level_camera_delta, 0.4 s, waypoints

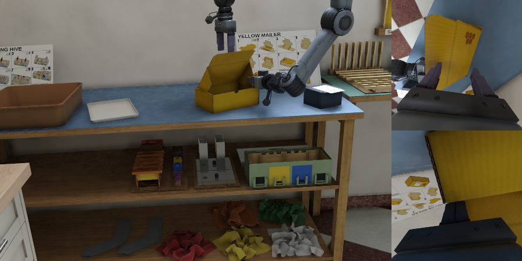R 227 425 1785, -45 12 89, -89 -1 -45, 6. L 116 278 1757, 1 100 3, -48 -2 88, 70. Base. Camera 1392, -2 34 94, 100 5 0

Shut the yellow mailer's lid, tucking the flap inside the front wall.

R500500500500500500494 L505500503497502500500 B500500500
